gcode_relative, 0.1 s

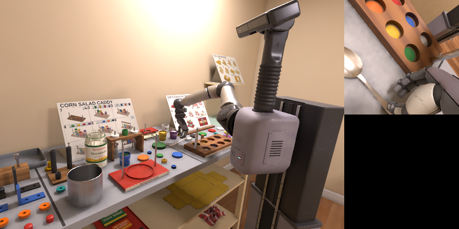R 173 -562 908, 21 -33 -92, -49 78 -39, 16, tips 13 25 104, 20 54 105, 5 53 105, -9 34 56. Base. Camera 498 565 1317, -22 -95 -23, -98 21 6

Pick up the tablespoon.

G91 G1 X0.7 Y-1.1 Z-9.1 A0.0 B0.0 C0.0 S16.5
